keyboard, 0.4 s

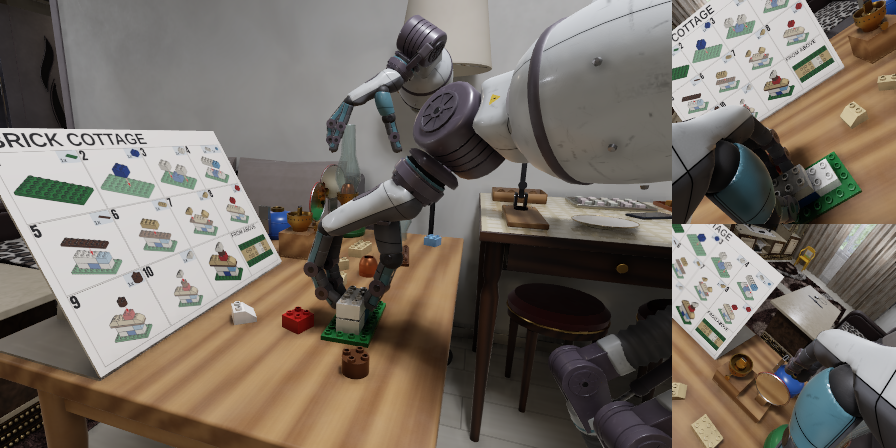R 66 25 906, 0 100 0, -100 0 8, 119, tips 21 -14 152, 30 130 154, 6 130 155. L 29 215 501, -3 100 1, 95 3 -30, 25, tips 21 -37 152, 33 -82 154, 9 -82 154. Camera 1024, 0 23 97, 100 -1 0

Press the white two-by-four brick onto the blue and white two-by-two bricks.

L> f3 s1 x15
